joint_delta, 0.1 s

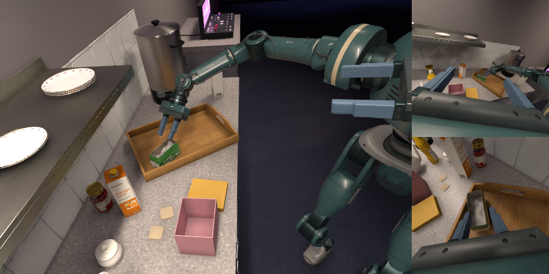R joints 23 86 -43 63 -36 43 -71, 471 -631 107, 70 22 -68, 29 -96 -1, 41. L joints 65 7 -33 127 -125 77 23, 373 -87 477, 39 -90 -18, -92 -39 -1, 110. Torso joints 385. Camera 753 62 697, -42 -63 -65, -78 62 -10

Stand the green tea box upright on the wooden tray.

R574486490520295554669532
